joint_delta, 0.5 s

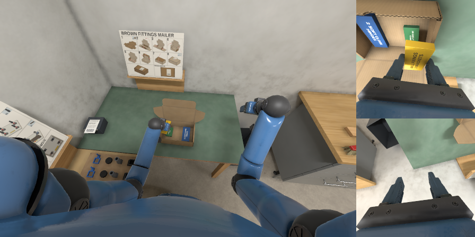R joints 9 18 127 3 -109 -3, 566 -283 387, 58 -4 -82, 8 100 0, 60. L joints -5 4 96 0 -69 -3, 571 168 128, 50 -5 -86, 14 99 2, 52. Torso joints 800. Base. Head 8 55. Camera 102 10 915, 57 8 -82, 14 -99 0

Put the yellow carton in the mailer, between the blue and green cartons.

R499500502500499500500 L375565391397525732490 B500500500 E500500
